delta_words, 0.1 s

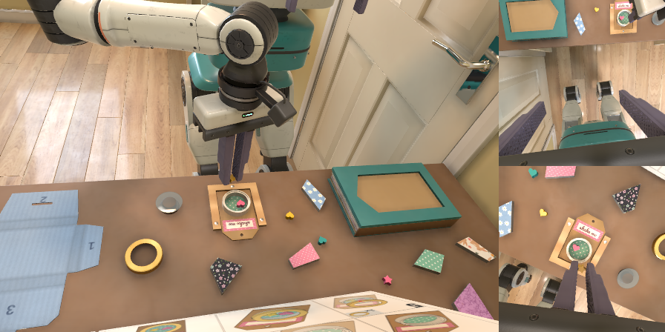R 23 432 395, 0 100 0, -88 0 -48, 15. L 167 198 617, 0 100 0, -96 0 -27, 128. Camera 509, 9 71 69, 99 -13 0

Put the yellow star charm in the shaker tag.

R right 2 down 5 near 3 tipaway 0 close 3
